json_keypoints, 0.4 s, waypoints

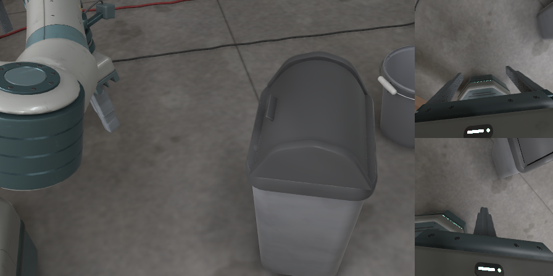R 380 -453 580, 10 -8 -99, -21 -98 6, 0. L 518 -67 595, 0 0 -100, 0 -100 0, 128. Camera -64 -1003 1164, 58 43 -69, 54 -84 -7
{"right": {"points": [368.5, -442.7, 698.7, 382.6, -442.8, 579.1, 378.3, -462.3, 580.3]}, "left": {"points": [518.0, -66.9, 715.0, 517.7, -140.6, 594.9, 517.8, 7.4, 595.2]}}

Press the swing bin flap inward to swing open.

{"right": {"points": [442.0, -471.5, 676.4, 471.7, -490.2, 561.2, 461.9, -507.5, 563.2]}, "left": {"points": [517.9, -66.6, 714.9, 517.7, -140.5, 594.9, 517.8, 7.5, 595.0]}}
